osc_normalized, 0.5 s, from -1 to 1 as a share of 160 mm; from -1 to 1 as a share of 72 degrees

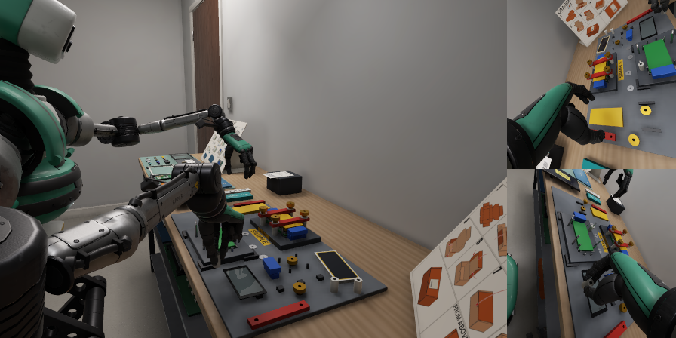R 379 -157 79, 1 0 -100, 63 77 1, 7, tips 14 34 124, 24 55 125, 6 56 125, -10 41 58, -21 40 52. L 579 228 148, 1 -1 -100, -50 87 -1, 65, tips 15 -7 124, 24 -87 125, 6 -87 125, -10 -40 66, -21 -39 60. Base. Camera 212 -714 400, 40 89 -23, 91 -41 1

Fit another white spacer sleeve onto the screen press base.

[0.033, 0.618, 0.189, 0.000, 0.000, 0.000, 1.00, 0.009, 0.006, 0.000, 0.000, 0.000, 0.000, 0.000, 0.000, 0.000, -0.006, 0.004, -0.002, -0.005, 0.011, -0.009, 0.000, 0.000, 0.000, 0.000, 0.000, 0.000, -0.36, 0.000, 0.000, 0.000, 0.000, 0.000, 0.000, 0.000, 0.000, 0.000, 0.000, 0.000, 0.000, 0.000, 0.000, 0.000, 0.000, 0.000, 0.000]
